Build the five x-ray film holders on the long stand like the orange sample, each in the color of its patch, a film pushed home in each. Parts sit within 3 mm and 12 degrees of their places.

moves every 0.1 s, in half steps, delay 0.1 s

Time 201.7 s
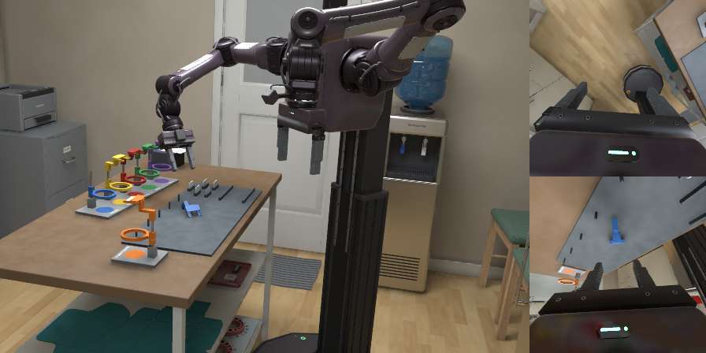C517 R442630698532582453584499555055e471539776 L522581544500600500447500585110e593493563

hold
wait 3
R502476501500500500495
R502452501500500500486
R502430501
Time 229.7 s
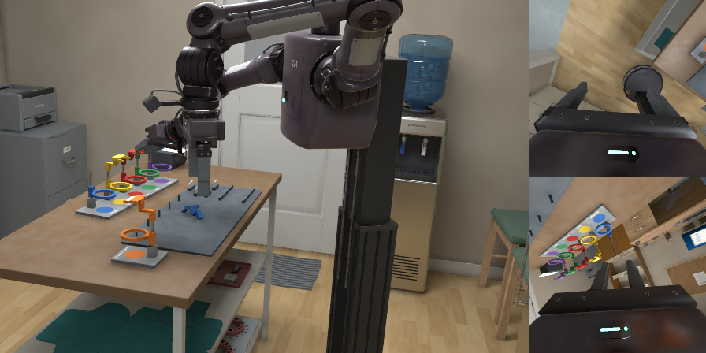C517 R415603648426551544437471428031e462560712 L473581502501600500474500596110e548493500

hold
hold
hold
hold
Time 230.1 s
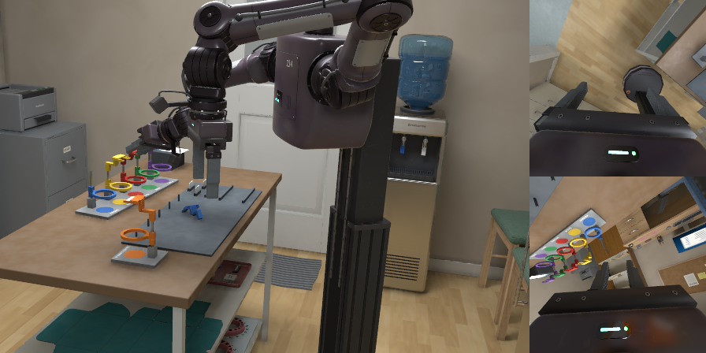C517 R413602643424550541440470426031e456559709 L477581499500600500470500595110e550493500

hold
hold
hold
hold
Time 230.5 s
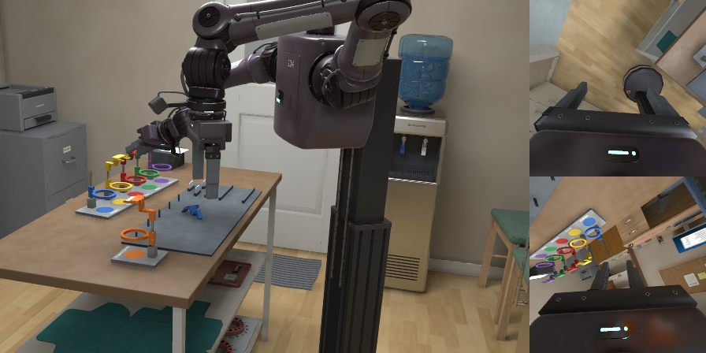C517 R412603643424551541440470426031e456560708 L476581499500600500470500595110e549493500

hold
hold
hold
R496500501500498500500
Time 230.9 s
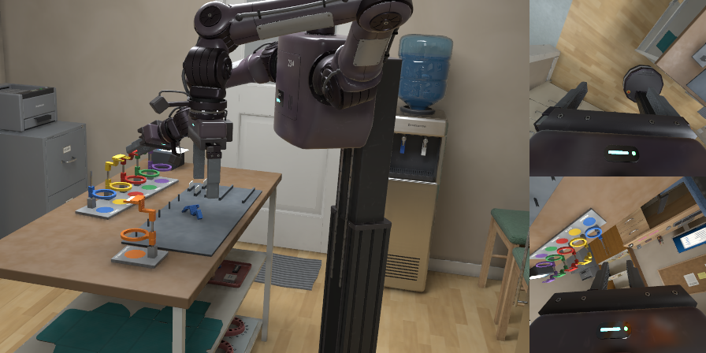C517 R412602643424550541440470426031e456560708 L476581499500600500470500595110e549493500

R491500501503494499500
R485500501504490499500
R479502499506486500500
R473502499509482499500e514508515
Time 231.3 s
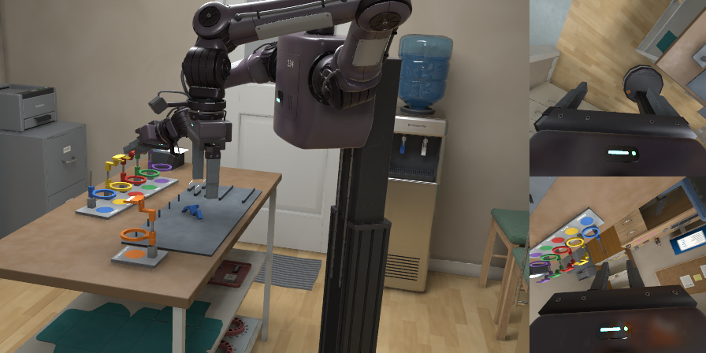C517 R410602643423550539443472423031e456559709 L476581499500600500470500595110e549493500

R468502500511478500500e519510519
R464502500511474498500
R460504501514470496500
R457506502518466498500
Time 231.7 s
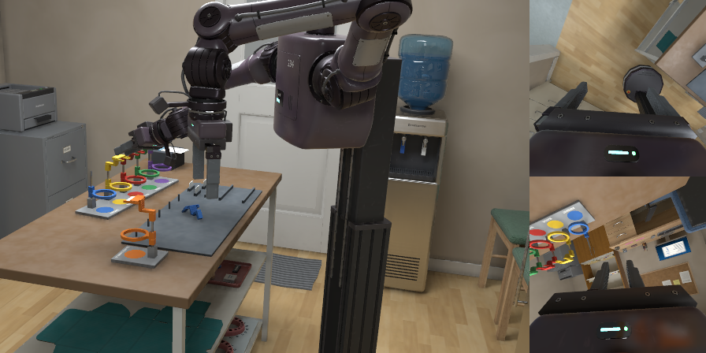C517 R402603642418548530456480412031e460561714 L476581499500600500470500595110e549493500

R456506504522462499500
R458506504523460500500
R462510506524456498500e533496533
R464514511527454497500e533492533
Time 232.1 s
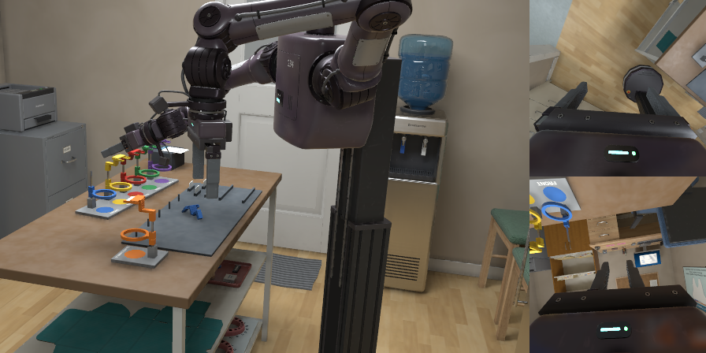C517 R392605642412546513483495402031e465560720 L476581499500600500470500595110e549493500

R469516515530452498500e533490533
R478516515531448496500e534486531
R485518518531446496500e534480531
R494520523531446496500e532478528
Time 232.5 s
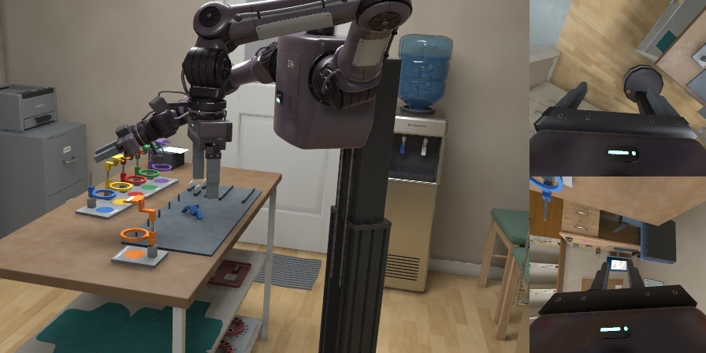C517 R385608645413548491520518404031e473557728 L476581499500600500470500595110e549493500

R503520527531444496500e531474526
R513518530530442493500e531470526
R522514533528442493500e530468523
R534512535525442494500e526466517
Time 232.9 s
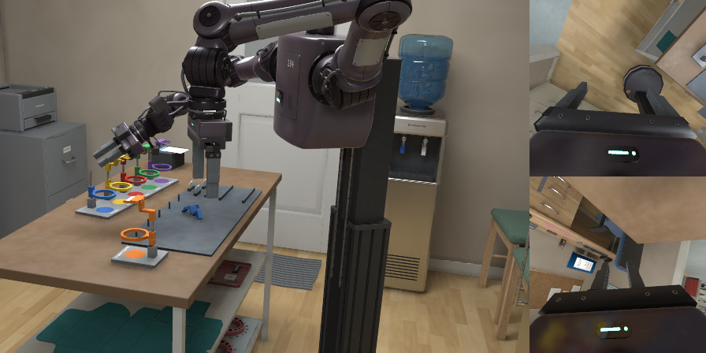C517 R385613651424556468558538428031e481550734 L476581499500600500470500595110e549493500

R544508537522442493500e526460517
R552506539520442490500e521464512
R563502539518444490500
R573502540515444486500
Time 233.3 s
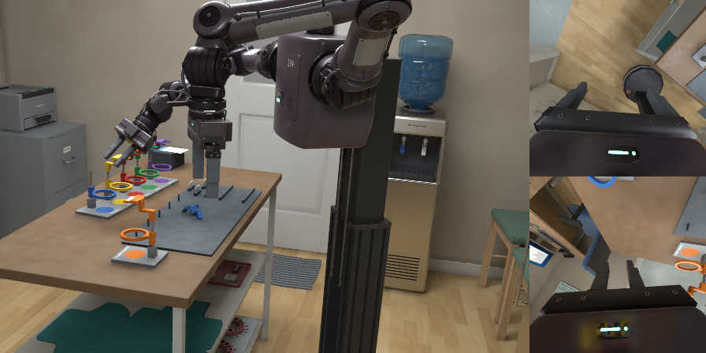C517 R394615660446568450584544469031e487541738 L476581499500600500470500595110e549493500

R581500541512446483500
R591498542509448480500e510464501
R597494544506450477500e503464499
R604492543503454473500
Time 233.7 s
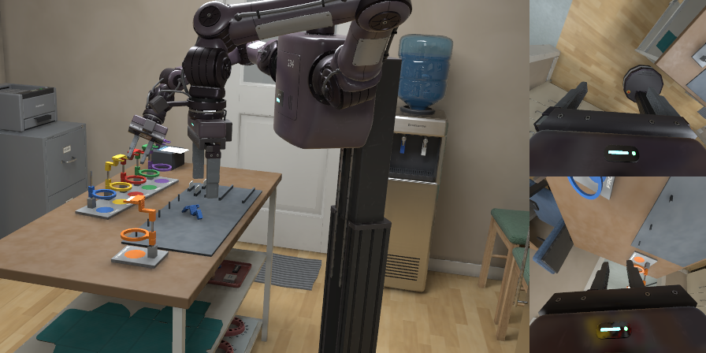C517 R411616669478578441593534510031e491532740 L476581500500600500470500595110e549493500

R603484540498460474500
R599478537495464473500
R591474532495470473500
R579472523494476475500
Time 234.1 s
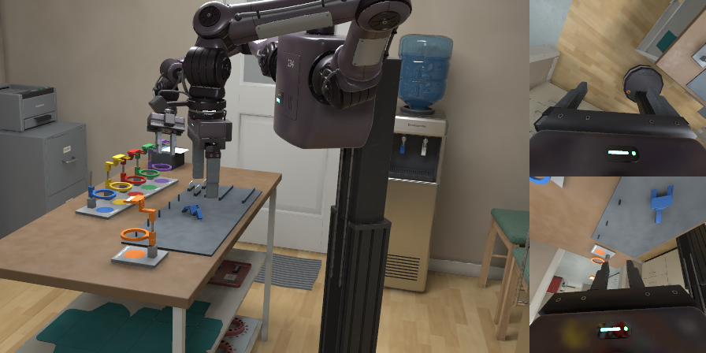C517 R433612679513578439590516540031e492524739 L476581499500600500470500595110e549493500

R566472519493482478500
R555474513494488481500
R542476508495492485500
R532482507495494490500
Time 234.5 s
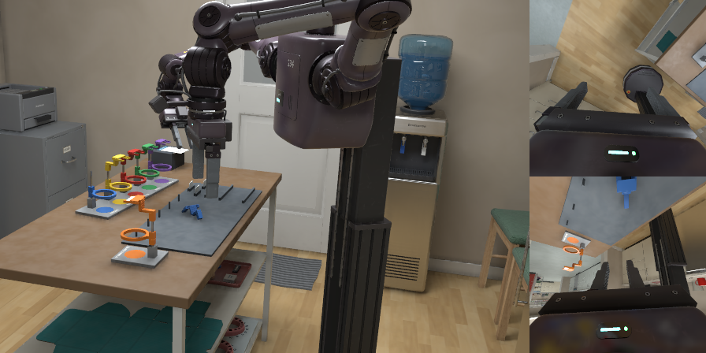C517 R447606683534571439585503552031e491520738 L476581499500600500470500595110e549493500

R520488503496496492500
R513492500
hold
hold
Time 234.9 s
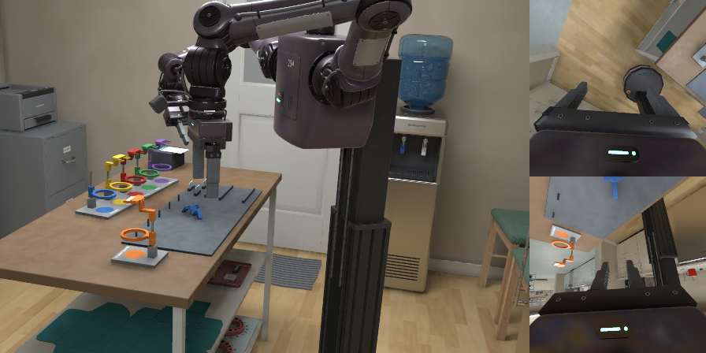C517 R451604684540568438584500554031e491518738 L476581499500600500470500595110e549493500

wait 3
R504500499
R505500498
hold
R504498499
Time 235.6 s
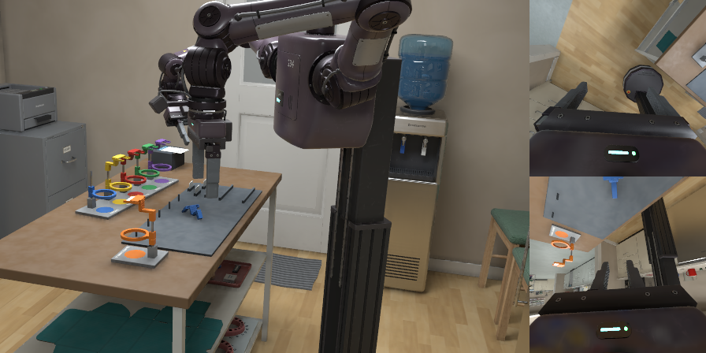C517 R451604684540568438584500554031e491518738 L476581500500600500470500595110e549493500

hold
hold
Re499518504
Re500528506
Re502528507
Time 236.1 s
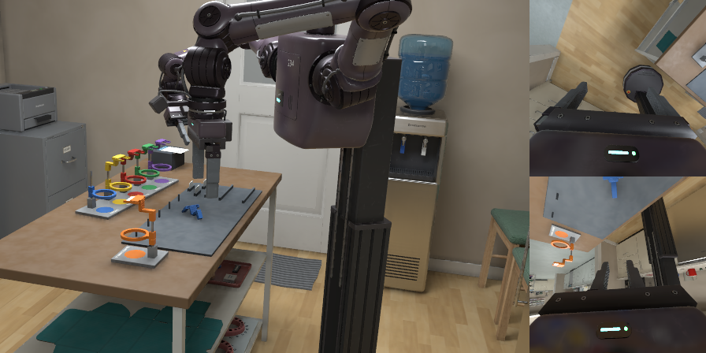C517 R451604684540568438584500554031e491520738 L476581499500600500470500595110e549493500

R504514501
R504546499500498500500
R504578499
R502602501
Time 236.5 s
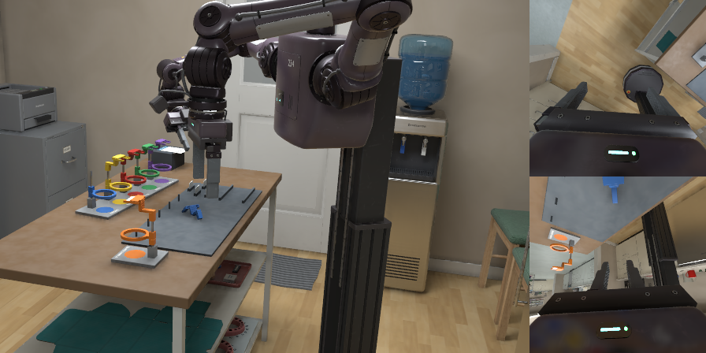C517 R451611684541568439583500555031e490526739 L476581499500600500470500595110e549493500

R502614501e486618491
R504616499e485596482
R503608497e478570478
R508596494e476552477
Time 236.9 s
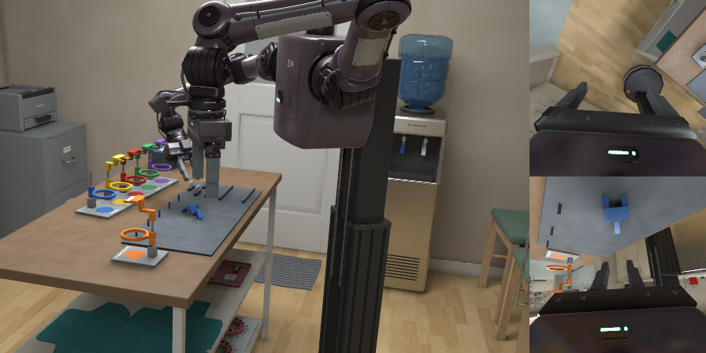C517 R451636684541567438583500555031e487549737 L476581500500600500470500595110e549493500

R508578490e479536480
R508560488e484526484
R508538490
hold
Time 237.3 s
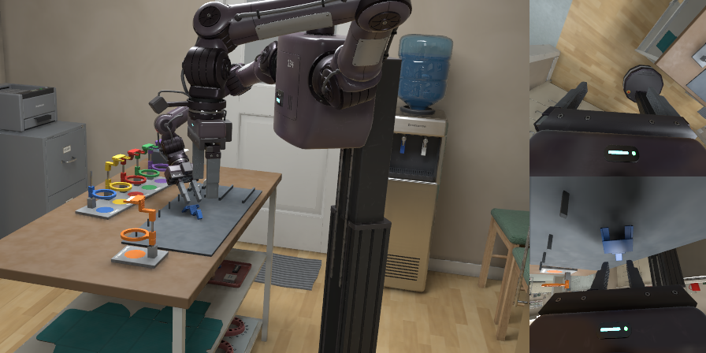C517 R452653682541567438583500555031e482558733 L476581499500600500470500595110e549493500

hold
R502498501
hold
R506504496
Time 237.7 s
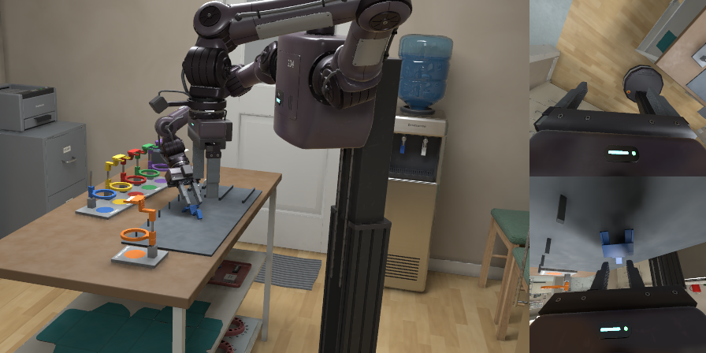C517 R453654682541568439583500555031e482559732 L476581500500600500470500595110e549493500

R516516484499502502500
R522526478499504502500
R520524479
R515520480
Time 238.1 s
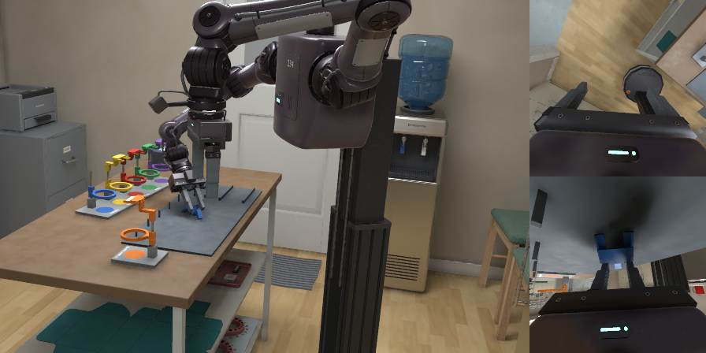C517 R456658679539568438584500554031e484560733 L476581499500600500470500595110e549493500

R512518483
R511512487
hold
R503500499
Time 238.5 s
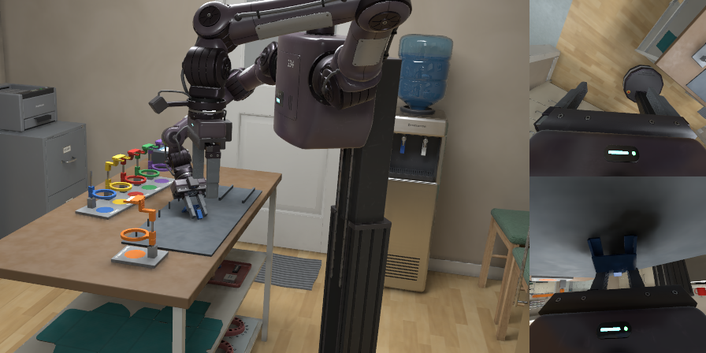C517 R458661675539568438584501554031e484562732 L476581499500600500470500595110e549493500

hold
R503500499502500501469
hold
R502498501500500500500
hold
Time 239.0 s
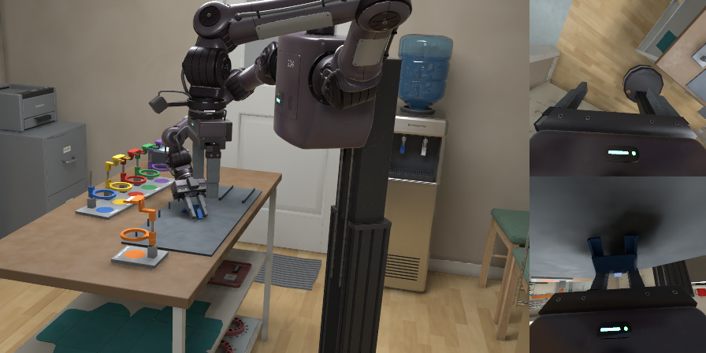C517 R458662675539568438584500554031e484562732 L476581499500600500470500595110e549493500

hold
hold
hold
hold
R503472499
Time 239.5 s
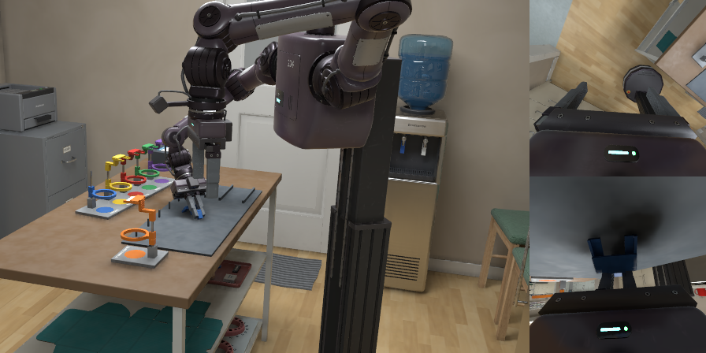C517 R458661675539568438584500554014e484562732 L476581499500600500470500595110e549493500

R500446500500502500500
R491434501503510499500
R478432501504518495500
R461442503507530492500
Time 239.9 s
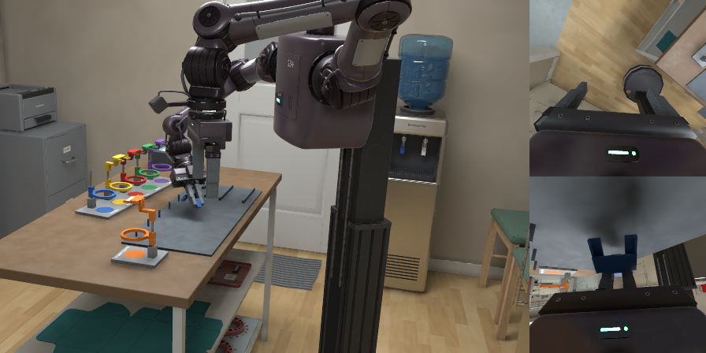C517 R456650675536569437587499549014e486554736 L476581499500600500470500595110e549493500

R443456506512542491500
R437460505512546491500
R439460506512546489500
R440462507512546489500
